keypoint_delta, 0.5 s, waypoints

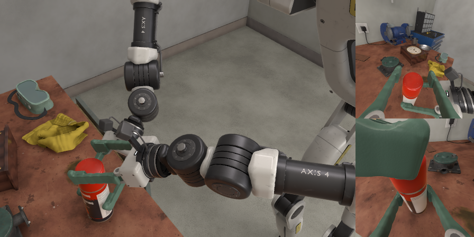R -197 710 490, -44 50 -75, -86 0 50, 61. L -193 581 491, -87 38 32, 34 0 94, 76. Camera 1657, 0 68 73, 100 0 0

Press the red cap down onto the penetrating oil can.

R500500500492501505508501496 L501495500485501463513501538
